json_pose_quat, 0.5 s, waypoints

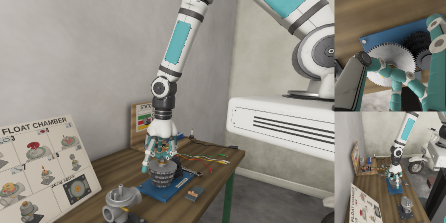R 432 190 105, 0 0 -100, -78 -63 0, 4, tips 0 -7 130, 91 -29 144, 9 0 127, 4 13 129, -91 -29 144. Base. Camera -99 594 400, 77 -61 -18, -62 -79 4
{"arm": {"position": [0.432, 0.190, 0.105], "rotation": [0.003, -0.903, 0.429, 0.000], "gripper": 0.004, "thumb": [0.000, -0.007, 0.130], "index": [0.091, -0.029, 0.144], "middle": [0.009, 0.000, 0.127], "ring": [0.004, 0.013, 0.129], "little": [-0.091, -0.029, 0.144]}, "base": [0.000, 0.000, 0.000]}

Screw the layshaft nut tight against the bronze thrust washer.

{"arm": {"position": [0.431, 0.191, 0.104], "rotation": [0.002, -0.905, 0.426, 0.000], "gripper": 0.034, "thumb": [0.000, -0.023, 0.133], "index": [0.113, -0.036, 0.129], "middle": [0.016, 0.018, 0.132], "ring": [-0.019, 0.021, 0.133], "little": [-0.113, -0.036, 0.129]}}
